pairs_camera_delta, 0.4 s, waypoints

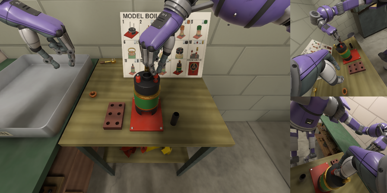R 32 -76 342, 0 67 74, -82 42 -38, 0, tips 16 38 124, 16 55 125, 7 44 67, -10 42 59. L -225 -92 325, 0 67 74, -97 19 -17, 12, tips 15 -28 124, 15 -66 125, 7 -44 74, -10 -40 66. Base. Head 0 48. Camera 411, 0 -67 -74

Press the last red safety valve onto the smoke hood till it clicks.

R: position x=+1 y=+1 z=+3 thumb thumb_x=+1 thumb_y=+5 thumb_z=-1 index index_x=+1 index_y=-5 index_z=-2 middle middle_x=+0 middle_y=+0 middle_z=+0 ring ring_x=+0 ring_y=-1 ring_z=+1 | L: position x=+0 y=+0 z=-1 grip=+1 thumb thumb_x=+0 thumb_y=+0 thumb_z=+0 index index_x=+0 index_y=+0 index_z=+0 middle middle_x=+0 middle_y=+0 middle_z=+0 ring ring_x=+0 ring_y=+0 ring_z=+0 | base forward=+0 left=+0 turn_left=+0.0
